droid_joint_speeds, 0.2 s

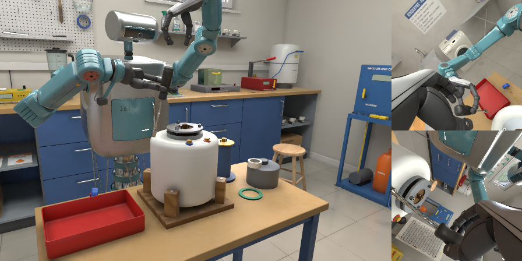R joints 80 32 -43 85 129 -71 -127, 545 -41 1150, 48 83 -28, -86 51 5, 23, tips 15 27 124, 22 63 125, 4 66 125. L joints 131 6 -66 38 119 -103 -38, 509 28 1292, 0 0 -100, 0 100 0, 44, tips 15 -18 125, 21 -76 126, 4 -76 125. Torso joints 247. Base. Camera 1331 -402 1243, -82 51 -26, 52 86 3

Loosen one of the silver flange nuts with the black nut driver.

[0.41, -0.78, 0.07, -1.13, 0.58, -1.06, -0.98, 0.91, 0.000, 0.000, 0.000, 0.000, 0.000, 0.000, 0.000, 0.000, 0.000, 0.03, -0.02, 0.00, -0.04, 0.00, -0.02, -0.01, 0.55, 0.000, 0.000, 0.000, 0.000, 0.000, 0.000, 0.000, 0.000, 0.000, -0.007, 0.000, 0.000, 0.00]
